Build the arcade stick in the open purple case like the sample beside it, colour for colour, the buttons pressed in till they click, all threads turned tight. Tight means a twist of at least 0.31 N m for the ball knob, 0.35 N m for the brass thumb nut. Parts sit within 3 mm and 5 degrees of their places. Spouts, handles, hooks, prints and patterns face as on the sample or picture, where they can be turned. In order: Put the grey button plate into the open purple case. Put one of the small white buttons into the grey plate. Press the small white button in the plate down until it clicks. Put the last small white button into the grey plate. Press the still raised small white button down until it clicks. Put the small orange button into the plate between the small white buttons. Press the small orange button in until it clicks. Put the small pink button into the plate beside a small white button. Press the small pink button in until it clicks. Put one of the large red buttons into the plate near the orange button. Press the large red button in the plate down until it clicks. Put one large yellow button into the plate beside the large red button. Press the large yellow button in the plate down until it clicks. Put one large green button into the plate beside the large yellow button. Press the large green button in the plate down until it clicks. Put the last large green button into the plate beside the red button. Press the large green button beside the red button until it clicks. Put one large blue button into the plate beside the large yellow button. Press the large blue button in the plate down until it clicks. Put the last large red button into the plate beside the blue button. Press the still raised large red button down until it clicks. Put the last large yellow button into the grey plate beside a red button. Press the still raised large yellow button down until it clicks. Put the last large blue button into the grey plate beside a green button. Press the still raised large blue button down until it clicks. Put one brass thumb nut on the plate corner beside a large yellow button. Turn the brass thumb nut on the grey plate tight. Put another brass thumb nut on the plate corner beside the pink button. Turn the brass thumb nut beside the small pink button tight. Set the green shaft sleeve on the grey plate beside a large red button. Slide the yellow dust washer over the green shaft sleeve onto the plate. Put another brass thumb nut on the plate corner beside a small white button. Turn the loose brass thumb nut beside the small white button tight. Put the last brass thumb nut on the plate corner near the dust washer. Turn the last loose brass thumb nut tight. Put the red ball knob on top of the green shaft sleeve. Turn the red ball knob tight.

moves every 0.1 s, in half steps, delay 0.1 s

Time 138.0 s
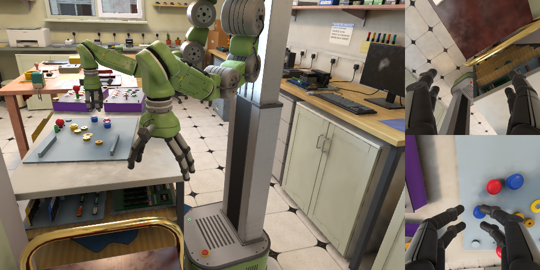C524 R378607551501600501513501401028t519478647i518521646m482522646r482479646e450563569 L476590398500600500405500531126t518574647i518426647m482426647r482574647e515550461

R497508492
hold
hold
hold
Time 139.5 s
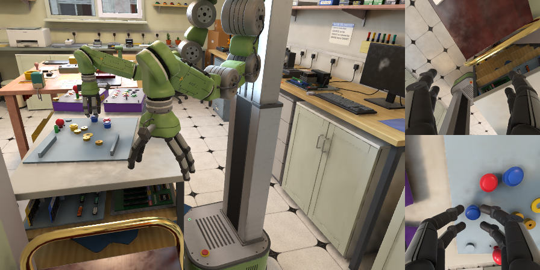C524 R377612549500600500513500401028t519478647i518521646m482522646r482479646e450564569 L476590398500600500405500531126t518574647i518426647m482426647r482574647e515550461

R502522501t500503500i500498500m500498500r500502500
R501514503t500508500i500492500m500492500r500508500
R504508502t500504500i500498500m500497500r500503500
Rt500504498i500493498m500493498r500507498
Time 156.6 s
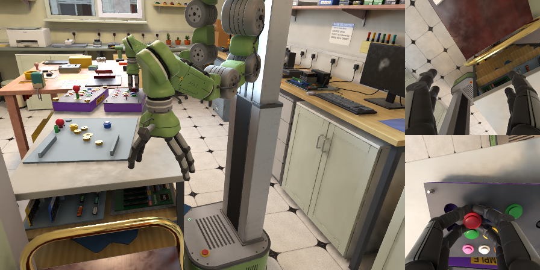C524 R404607640500600500512500401003t519490646i518509645m482510646r482489645e468560601 L476590399500600500405500531126t518574647i518426647m482426647r482574647e515550461

Rt500490501i500512501m500510501r500491501
hold
Rt500498500i500503500
Rm500501500
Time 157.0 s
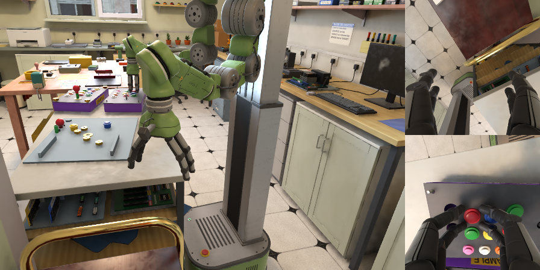C524 R404607640500600500512500401025t519480647i518520647m482520647r482480646e468560601 L476590399500600500405500531126t518574647i518426647m482426647r482574647e515550461

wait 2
R498492499
R494488499t500503500i500497500m500497500r500502500
R487486499t500505500i500495500m500495500r500505500
R482490497t500505500m500495500
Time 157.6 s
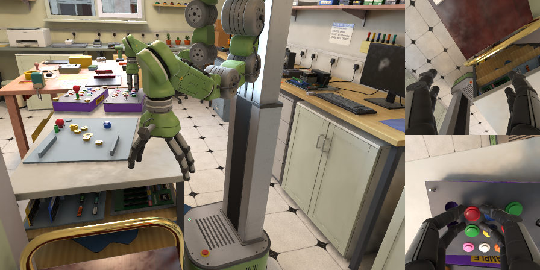C524 R402606640500600500512500401020t519482647i518518647m482518647r482481646e467559601 L476590399500600500405500531126t518574647i518426647m482426647r482574647e515550461

R484494497t500505500i500495500m500495500r500505500
R487496499t500504500i500495500m500496500r500505500
R496500500t500503499i500495499m500495499r500504499
R500504500t500501500i500498500m500498500r500501500
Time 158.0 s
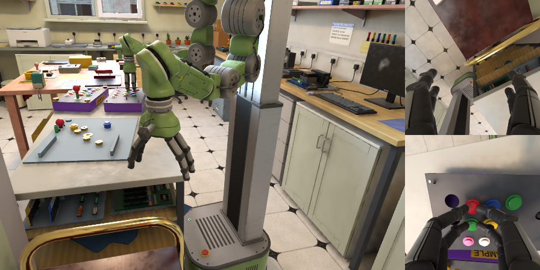C524 R399605640500600500512500401009t519487647i518513646m482513647r482487646e465558602 L476590399500600500405500531126t518574647i518426647m482426647r482574647e515550461

R503514499r500501500
R502522501
R502530501
R502536501
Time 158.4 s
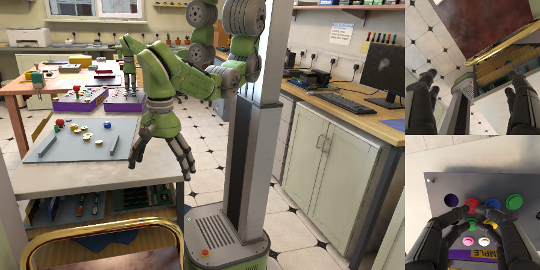C524 R399605639499600500512501401008t519488647i518512645m482512647r482487646e465559602 L477590398500600500405500531126t518574647i518426647m482426647r482574647e515550461

R502542501499498497500t499500500i500500502r500501501
R502548501t499501500i500502502m500498500r500500501
Rt500504499i500497500m500493498r500505499
Rt500507497i500491498m500489495r500509497
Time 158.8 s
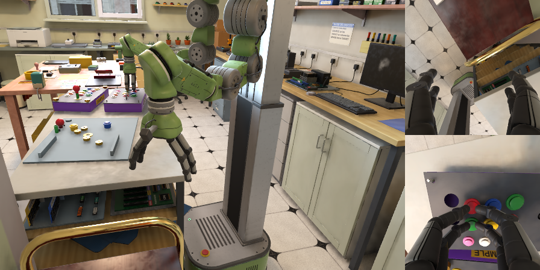C524 R399606640498600502512502401008t518489646i518513644m482511647r482488645e464560602 L477590398500600500405499531126t518574647i518426647m482426647r482574647e515550461

Rt500508497i500489497m500486494r500512496
hold
R502546501t500508497
R502548501
R502552501
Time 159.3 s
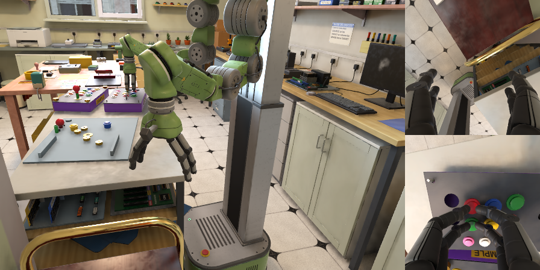C524 R399606640498600501512501401008t519489646i518513644m482512647r482488645e464560602 L477590398500600500405500531126t518574647i518426647m482426647r482574647e515550461

R503554499
R503556499
hold
hold
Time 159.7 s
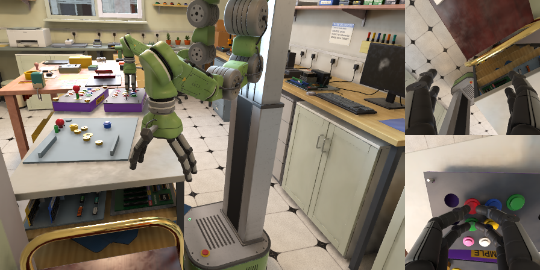C524 R399606640498600502512502401008t519489646i518513644m482512647r482488644e464560602 L477590398500600500405499531126t518574647i518426647m482426647r482574647e515550461

R502540501
R502522496m500487494r500511497
R494502478498500495500t500502499i500495500m500494497r500505499
R487484455497502497500t500491500i500507501m500507499r500493501
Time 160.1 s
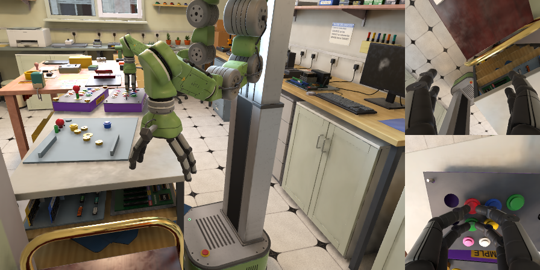C524 R399606640499600501512501401007t519489646i518513644m482511647r482488644e464560602 L477590398500600500405500531126t518574647i518426647m482426647r482574647e515550461

R475476417498504499500t499485500i500519504m500517501r500484503
R467476388t499491498i500519503m500520502r500481503
R465486378500506500500t500491500
R464492380t500497500
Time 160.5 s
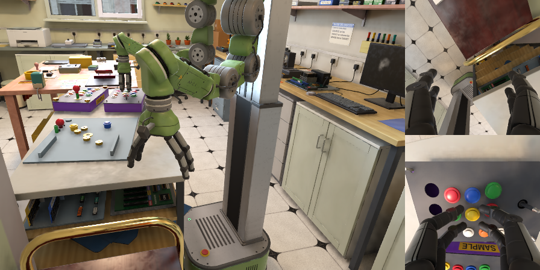C524 R394603626500600501510501401031t518475646i518522646m482522646r482478646e463559597 L476589399500600500405500531126t518574647i518426647m482426647r482574647e515550461

R463498384497506501500r500498500
R461500383497506501500
R461502383497506501500
R461502383499506502500
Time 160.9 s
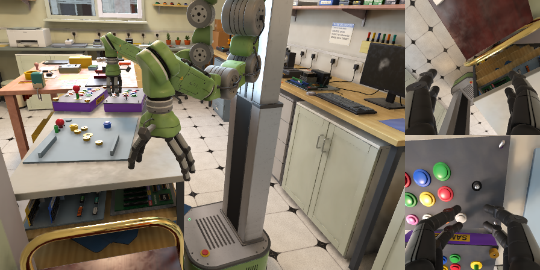C524 R386602601500600501506501400040t518472646i518528647m482528646r482472647e460559589 L476590398500600500405500531126t518574647i518426647m482426647r482574647e515550461

R462502381499506502500
R462504381498506499500
R461506383498506499500
R461508383499506502500
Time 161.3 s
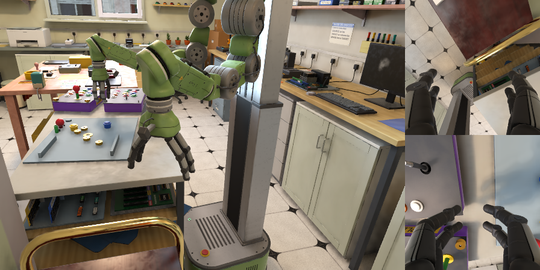C524 R378603576501600501502501400040t518472646i518528647m482528646r482472647e453559580 L476590398500600500405500531126t518574647i518426647m482426647r482574647e515550461

R461510383499506502500
R462510386497506501500
R460510385497506501500
R462508386498506504500
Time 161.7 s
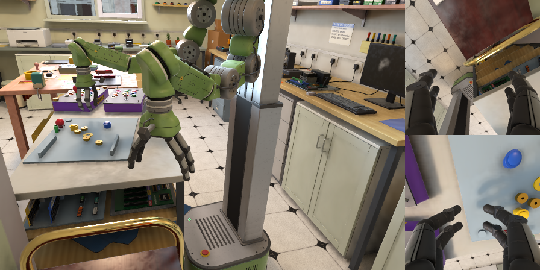C524 R370605552501600501497501400040t518472646i518528647m482528646r482472647e443556569 L476590398500600500405500531126t518574647i518426647m482426647r482574647e515550461

R464508395498506504500
R471508411
R477508431497504501500
R484508452
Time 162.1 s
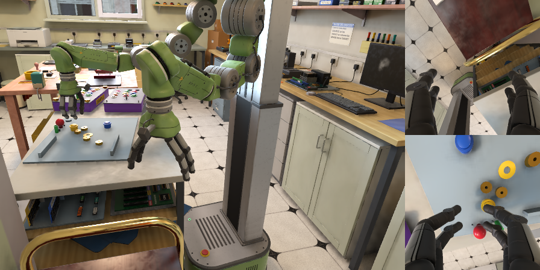C524 R363607529501600501493501400040t518472646i518528647m482528646r482472647e434548557 L476590398500600500405500531126t518574647i518426647m482426647r482574647e515550461

R491506476
R496506494
hold
hold
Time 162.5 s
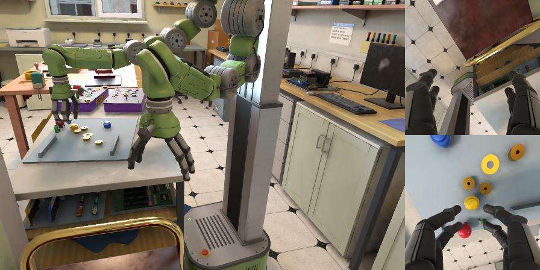C524 R360609522501600500492500400040t518472646i518528647m482528646r482472647e431543553 L476590398500600500405500531126t518574647i518426647m482426647r482574647e515550461

hold
hold
hold
R502498505
hold
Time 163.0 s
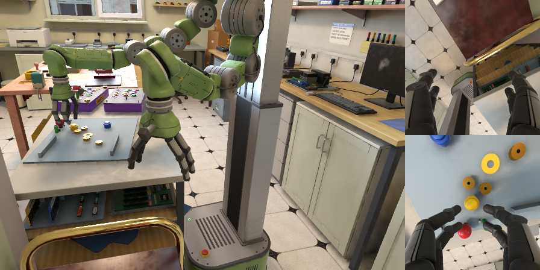C524 R360609522500600500492500400040t518472646i518528647m482528646r482472647e431543553 L476590398500600500405500531126t518574647i518426647m482426647r482574647e515550461

hold
hold
R504508502
R504516502
R503524503
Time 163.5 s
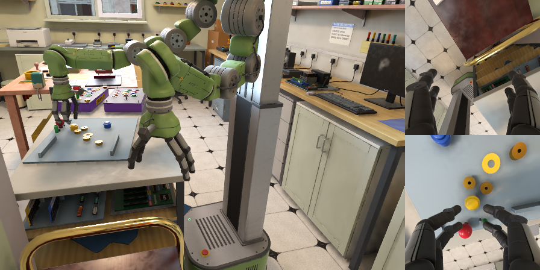C524 R360610523500600500492500400040t518472646i518528647m482528646r482472647e431543553 L476590398500600500405500531126t518574647i518426647m482426647r482574647e515550461

R503528503
R503526503
R504522502t500502500i500497500m500498500r500503500
R504512502t500508500i500495500m500492500r500505500
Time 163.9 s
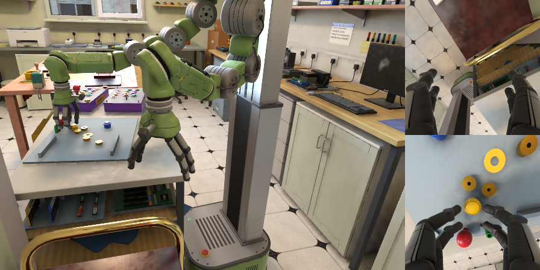C524 R360616523501600500492500400040t518472646i518528647m482528646r482472647e431543553 L476590398500600500405500531126t518574647i518426647m482426647r482574647e515550461

R503508503t500505500i500495500m500490500r500505500
R503502503t500505500i500495500m500495500r500505500
Rt500504500i500495500m500496500r500505500
Rt500501500i500499500m500499500r500501500
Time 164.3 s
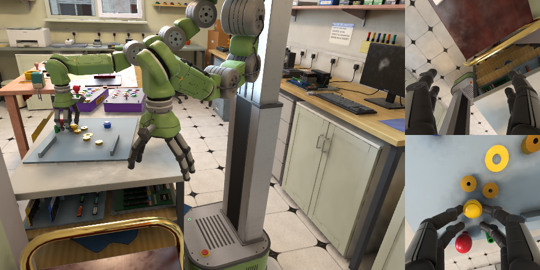C524 R360617523500600500492500400030t518478647i518524647m482520646r482477647e430544553 L476590398500600500405500531126t518574647i518426647m482426647r482574647e515550461

Rt500504499i500493498m500493498r500506498
Rt500508497i500486495m500488496r500512496
Rt500511496i500483494m500485494r500515494
R503496503
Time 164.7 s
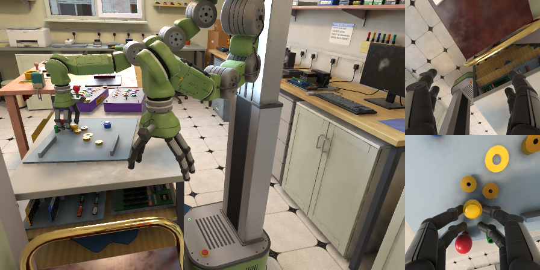C524 R360618523500600500492500400026t518479646i518521646m482514645r482483645e431544553 L476590398500600500405500531126t518574647i518426647m482426647r482574647e515550461

R503482503500502500500t500512496i500483494m500492497r500508497
R505464509m500496499r500504499
R510454533499506502500
R522456561500514500500
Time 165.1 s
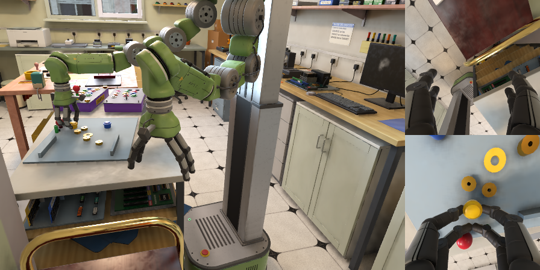C524 R360614523500600500491500400024t518481646i518520646m482505642r482493642e431544554 L476590398500600500405500531126t518574647i518426647m482426647r482574647e515550461

R533464597500522500500
R540472619501526498500
R546482635501530498500
R546484637501530498500
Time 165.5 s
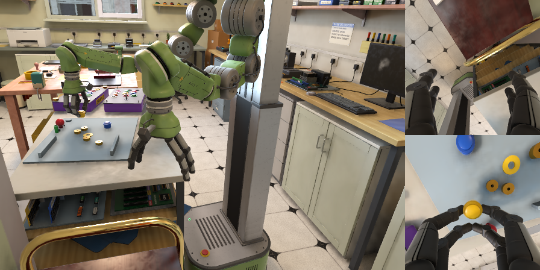C524 R366607540499600500478500402024t518481646i518520646m482505642r482493642e439555564 L476590398500600500405500531126t518574647i518426647m482426647r482574647e515550461

R545484639501530498500
R546484637501530498500
R546486637501532498500
R548488638503532497500
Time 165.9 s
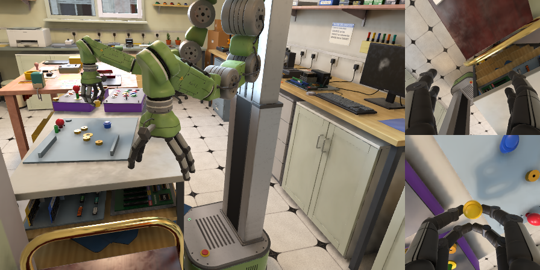C524 R374603568499600499458499409024t518481646i518520646m482505642r482493642e449561577 L476590398500600500405500531126t518574647i518426647m482426647r482574647e515550461

R547490640503532497500
R548494638501532498500
R548498638501532498500
R548500638501530498500
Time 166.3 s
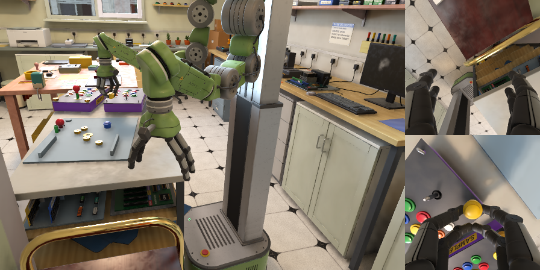C524 R384601595499600500439499421024t518481646i518520646m482505642r482493642e457563587 L476590398500600500405500531126t518574647i518426647m482426647r482574647e515550461

R548502638501530498500
R546502635503530499500
R547502633503532499500
R548502632503530499500
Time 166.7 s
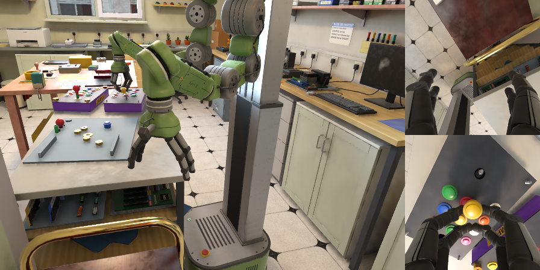C524 R393601623500600499424499436024t518481646i518520646m482505642r482493642e461563597 L476590399500600500405500531126t518574647i518426647m482426647r482574647e515550461

R544502621500528500500
R538504603500524500500
R528508577503518499500
R520514554503512499500
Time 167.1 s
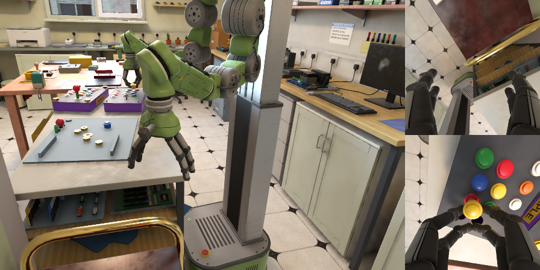C524 R401602648500600499412499452024t518481646i518520646m482505642r482493642e462563607 L476590399500600500405500531126t518574647i518426647m482426647r482574647e515550461

R512514527
R507508509502502501500
R503502499
hold
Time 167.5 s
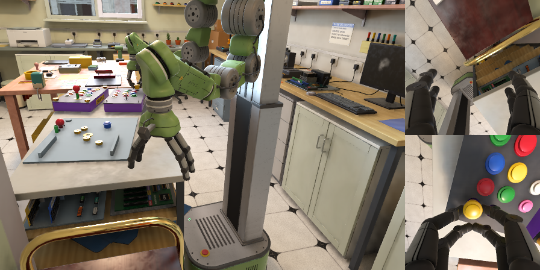C524 R404605656500600500410500457024t518481646i518520646m482505642r482493642e462564610 L476590399500600500405500531126t518574647i518426647m482426647r482574647e515550461

hold
hold
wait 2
R501498498
R502498496
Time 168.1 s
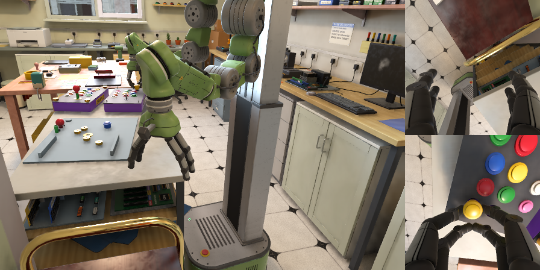C524 R404605655500600500410500457024t518481646i518520646m482505642r482493642e462564610 L476590399500600500405500531126t518574647i518426647m482426647r482574647e515550461

hold
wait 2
R502500501
R500502500
R501506498
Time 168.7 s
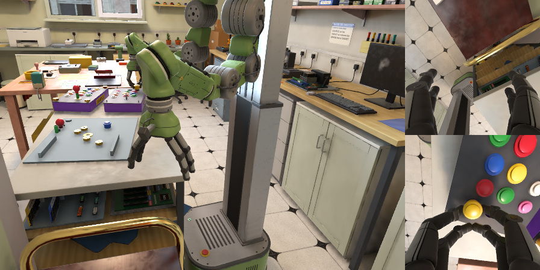C524 R404605655500600500410500457024t518481646i518520646m482505642r482493642e462564610 L476590399500600500405500531126t518574647i518426647m482426647r482574647e515550461

R503508499t500509497i500487496m500497499r500503499
R503508499t500503499i500496499m500499500r500501500
R502506501t500499500i500501500m500501500r500499500
Rt500499500i500501500m500501500r500499500
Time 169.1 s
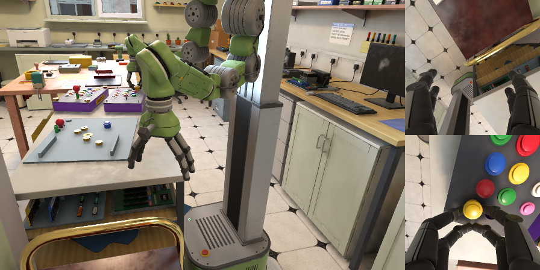C524 R403607655500600500410500457024t518481646i518521646m482506642r482492642e462565610 L476590399500600500405500531126t518574647i518426647m482426647r482574647e515550461

Rt500498500i500501500m500502500r500498500
Rt500498500i500502500m500503500r500497500
Rt500494500i500506500m500509501r500491501
Rt500494500i500506500m500515503r500487503
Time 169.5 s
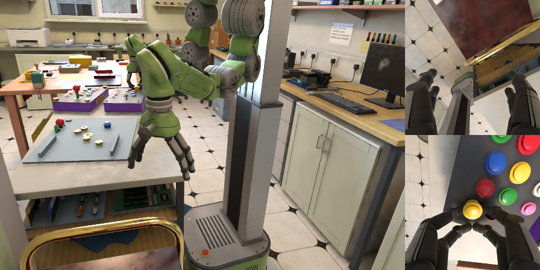C524 R403607655500600500410500457029t518478646i518523646m482508642r482490642e462565610 L476590399500600500405500531126t518574647i518426647m482426647r482574647e515550461

Ri500507500m500515503r500487503
Rt500499500i500504500m500512503r500490503
Ri500501500
Rt500499500i500502500m500506501r500494501
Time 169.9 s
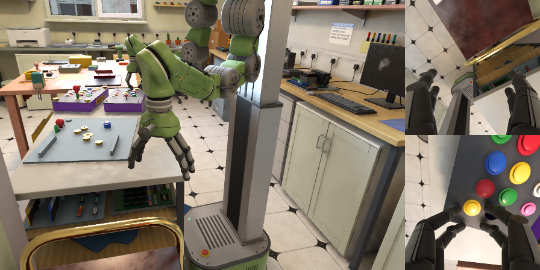C524 R403607655500600500410500457041t518472646i518530646m482523645r482477646e462565610 L476590399500600500405500531126t518574647i518426647m482426647r482574647e515550461

hold
hold
hold
hold
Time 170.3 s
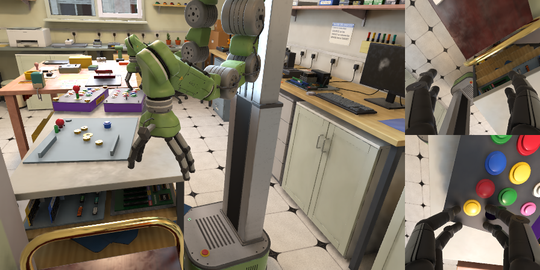C524 R403607655500600500410500457044t518472646i518531646m482528646r482472646e462565610 L476590399500600500405500531126t518574647i518426647m482426647r482574647e515550461

R503492499
R503486499t500502500i500498500m500498500r500503500
R503486499t500507500i500492500m500492500r500508500
R501490498t500511500i500488500m500489500r500512500
R501494498t500511500i500488500m500489500r500512500
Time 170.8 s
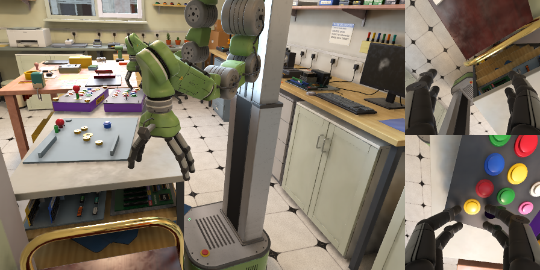C524 R403606655500600500410500457040t518474646i518529646m482526646r482474646e462564610 L476590399500600500405500531126t518574647i518426647m482426647r482574647e515550461

Rt500510500i500488500m500489500r500510500
Rt500504500i500495500m500496500r500505500
Rt500504500i500495500m500496500r500504500
R503502499t500501500
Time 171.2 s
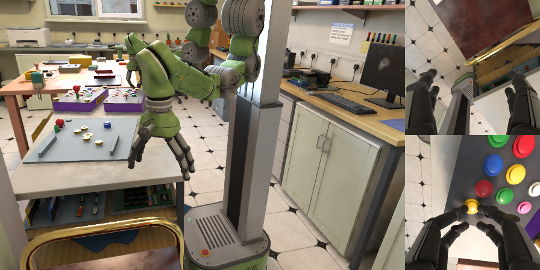C524 R403605654500600500410500457014t518486646i518516647m482514646r482486647e462564610 L476590399500600500405500531126t518574647i518426647m482426647r482574647e515550461

R503506499t500504498i500493497m500493497r500507497
R503512499t500499500i500499500m500499500r500501500
R503518499t500504499i500494498m500495498r500506498
R503526499t500508497i500489496m500491496r500510496
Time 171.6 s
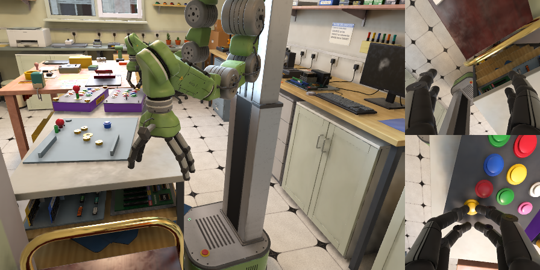C524 R403606654500600500410500457009t518487646i518513645m482510645r482490645e462565610 L476590398500600500405500531126t518574647i518426647m482426647r482574647e515550461

R504534500t500511496i500485494m500486494r500514493
R502538501m500489495r500511495
R504542500
Rm500491496e510500491
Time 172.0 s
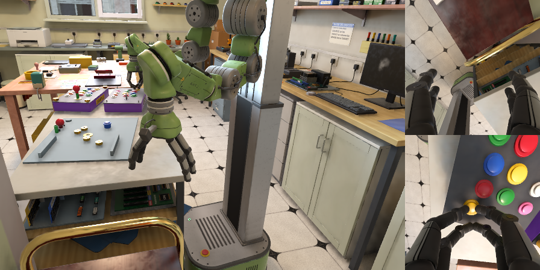C524 R403606654499600500410499457009t518487645i518512645m482506644r482495644e462565610 L477590398500600500405500531126t518574647i518426647m482426647r482574647e515550461

Re512504492
R503542499
hold
hold
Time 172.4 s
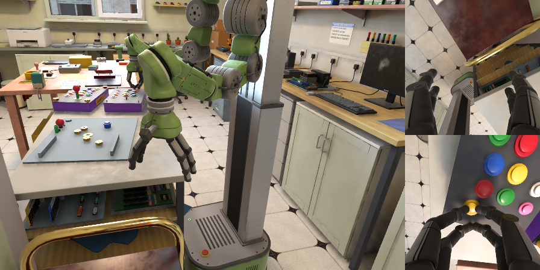C524 R403606654499600500410499457009t518487645i518513644m482506644r482495644e462563610 L477590398500600500405500531126t518574647i518426647m482426647r482574647e515550461

R503524499
R503508493r500509496
R502486470500496500500t500506498i500491497m500497498r500503498
R500468439500492500500t500497500i500502500m500507501r500492501
